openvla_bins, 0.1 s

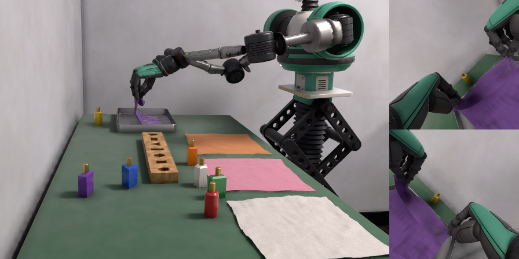R -249 -171 1640, -31 94 14, -87 -22 -45, 0, tips 16 39 125, 21 50 126, 7 52 126, -12 47 121, -27 48 109. L -217 -130 1461, -35 92 20, 94 34 5, 0, tips 14 -42 124, 21 -48 125, 4 -50 126, -13 -46 122, -28 -49 109. Base. Camera 370, 5 -97 -24

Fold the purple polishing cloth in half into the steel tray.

123 131 128 127 128 128 0 128 128 128 128 128 128 128 128 128 128 128 128 128 128 128 124 132 129 128 128 128 0 128 128 128 128 128 128 128 128 128 128 128 128 128 128 128 128 128 128
